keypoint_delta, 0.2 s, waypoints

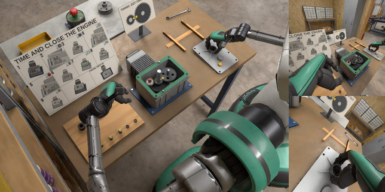R 366 1012 874, 1 100 0, -64 1 77, 33, tips 15 22 125, 24 69 125, 6 71 125, -10 40 59, -21 40 53. L -61 806 466, 58 79 19, 33 -1 -95, 10, tips 15 -29 125, 15 -64 126, 7 -43 74, -10 -40 66, -21 -39 59. Base. Camera 1926, 0 87 50, 100 0 0

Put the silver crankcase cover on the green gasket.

R499481499490501512509501489t504535487i498484495m500483494r500501499l500501498 L500500499501500495498500504t500500500i500500500m500500500r500500499l501500500 B500500500
